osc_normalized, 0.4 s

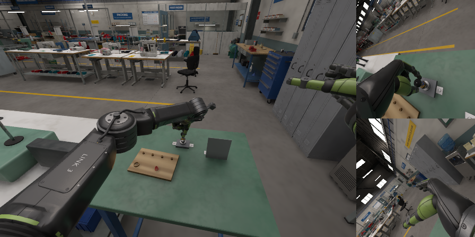R 478 -188 448, 84 55 2, 54 -83 11, 96, tips 15 -12 123, 21 106 124, 4 106 125, -13 107 122, -28 104 102. L 671 136 79, -2 1 -100, -68 -73 0, 5, tips 4 -32 125, 27 -58 126, 7 -45 69, -10 -41 62, -21 -40 56. Base. Camera 110 20 538, 81 21 -54, 25 -97 0

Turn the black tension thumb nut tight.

[0.000, 0.002, 0.000, 0.000, 0.000, 0.000, -1.00, 0.000, 0.000, 0.000, 0.000, 0.000, 0.000, 0.000, 0.000, 0.000, 0.000, 0.000, 0.000, 0.000, 0.000, 0.000, 0.000, 0.000, 0.000, 0.000, 0.000, 0.000, 0.75, 0.017, 0.057, 0.001, -0.020, -0.057, 0.006, 0.000, 0.000, 0.000, 0.000, 0.000, 0.000, 0.000, 0.000, 0.000, 0.000, 0.000, 0.000]
